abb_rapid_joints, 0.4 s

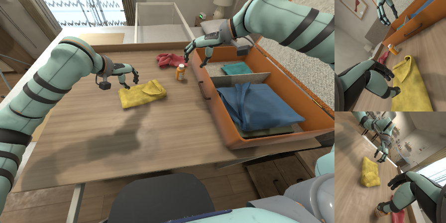R joints 90 80 -63 104 131 -59 -8, 540 -179 179, 13 12 -98, 43 89 17, 47, tips 13 9 105, 18 70 105, 3 69 106. L joints 64 45 -32 110 90 -90 40, 536 73 99, 9 -9 -99, -65 75 -13, 26, tips 13 -20 104, 18 -58 105, 3 -60 105. Torso joints 191. Base. Head -9 46. Camera 171 -13 428, 54 -10 -84, -15 -99 3
T_ROB_R: MoveAbsJ [89.6,80.1,-62.9,104.2,130.8,-59.2,-7.6], vmax, fine, tool0;
T_ROB_R: g_MoveTo 47.2;
T_ROB_R: Set_thumb [12.5,9.5,104.7];
T_ROB_R: Set_index [17.7,69.6,105.3];
T_ROB_R: Set_middle [3.2,68.9,105.6];
T_ROB_L: MoveAbsJ [63.7,45.0,-31.6,110.1,89.8,-89.6,40.2], vmax, fine, tool0;
T_ROB_L: g_MoveTo 26.0;
T_ROB_L: Set_thumb [12.9,-20.2,104.4];
T_ROB_L: Set_index [17.9,-57.9,105.2];
T_ROB_L: Set_middle [3.3,-59.7,104.9];
Set_torso [190.7];
Set_base [0.0,0.0,0.0];
Set_head [-8.6,45.7];

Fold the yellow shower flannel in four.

T_ROB_R: MoveAbsJ [88.5,70.1,-63.3,100.6,129.1,-58.8,-11.3], vmax, fine, tool0;
T_ROB_R: g_MoveTo 33.5;
T_ROB_R: Set_thumb [13.1,17.0,104.2];
T_ROB_R: Set_index [17.7,64.5,105.3];
T_ROB_R: Set_middle [3.2,65.6,105.1];
T_ROB_L: MoveAbsJ [59.7,46.5,-28.2,101.5,102.8,-88.0,13.4], vmax, fine, tool0;
T_ROB_L: g_MoveTo 23.4;
T_ROB_L: Set_thumb [12.9,-23.6,104.2];
T_ROB_L: Set_index [17.9,-56.5,105.5];
T_ROB_L: Set_middle [3.8,-59.5,105.0];
Set_base [-0.1,0.1,0.0];
